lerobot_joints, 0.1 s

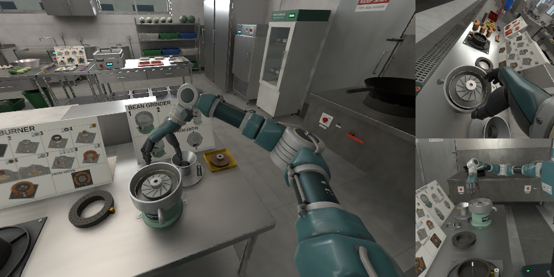R joints 83 45 -69 83 111 -78 -30, 566 -113 223, -18 7 -98, 34 94 1, 88, tips 16 -4 124, 21 98 125, 4 98 126, -12 99 121, -27 97 106. Torso joints 657. Base. Camera 131 -44 596, 72 -39 -57, -47 -88 0
{"j1.pos": 82.8, "j2.pos": 45.1, "j3.pos": -69.1, "j4.pos": 82.8, "j5.pos": 111.0, "j6.pos": -78.4, "j7.pos": -29.6, "grip.pos": 91, "thumb_x.pos": 16.2, "thumb_y.pos": -4.4, "thumb_z.pos": 124.4, "index_x.pos": 21.2, "index_y.pos": 98.1, "index_z.pos": 125.3, "middle_x.pos": 4.2, "middle_y.pos": 98.4, "middle_z.pos": 125.5, "ring_x.pos": -12.2, "ring_y.pos": 98.9, "ring_z.pos": 121.4, "little_x.pos": -27.3, "little_y.pos": 97.1, "little_z.pos": 106.0, "t1.pos": 657.4, "forward.pos": 0.0, "left.pos": 0.0, "turn_left.pos": 0.0}

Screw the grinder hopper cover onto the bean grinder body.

{"j1.pos": 79.8, "j2.pos": 49.1, "j3.pos": -67.5, "j4.pos": 74.7, "j5.pos": 113.8, "j6.pos": -75.9, "j7.pos": -18.4, "grip.pos": 92, "thumb_x.pos": 15.4, "thumb_y.pos": -4.7, "thumb_z.pos": 124.3, "index_x.pos": 21.4, "index_y.pos": 98.1, "index_z.pos": 125.2, "middle_x.pos": 4.3, "middle_y.pos": 98.7, "middle_z.pos": 125.5, "ring_x.pos": -12.2, "ring_y.pos": 99.2, "ring_z.pos": 121.3, "little_x.pos": -27.6, "little_y.pos": 99.0, "little_z.pos": 105.6, "t1.pos": 657.4, "forward.pos": 0.1, "left.pos": 0.0, "turn_left.pos": 0.0}
